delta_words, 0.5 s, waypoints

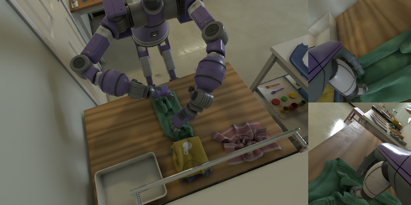R -37 808 492, 13 99 5, 93 -14 35, 24, tips 15 28 124, 21 66 125, 4 66 125, -13 67 122. L 38 812 333, 7 100 3, 91 -8 41, 22, tips 15 -28 124, 21 -65 125, 4 -65 125, -13 -65 122. Base. Camera 872, -10 86 50, 99 11 0

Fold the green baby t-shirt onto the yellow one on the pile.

R left 9 up 9 near 34 tipnear 1 cw 10 tipleft 3 open 3t500498500i500502500m500502500r500502499 L right 50 up 12 away 34 tipnear 1 ccw 7 tipleft 3 open 5t500504500i500497500m500497500r500497500 B500500500
